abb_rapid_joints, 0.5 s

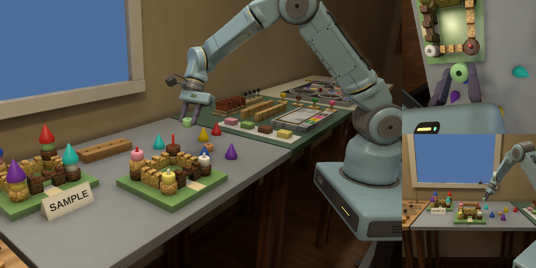R joints 3 35 -22 96 34 66 54, 620 -84 151, 28 41 -87, 82 -57 0, 32. Torso joints 508. Camera 609 892 439, -4 -94 -33, -100 4 1
MoveAbsJ [3.0,34.6,-21.9,95.5,33.8,66.3,54.2], vmax, fine, tool0;
g_MoveTo 31.6;
Set_torso [508.4];

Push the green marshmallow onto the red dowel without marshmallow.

MoveAbsJ [1.7,36.5,-21.9,91.3,33.6,67.2,57.0], vmax, fine, tool0;
g_MoveTo 31.4;
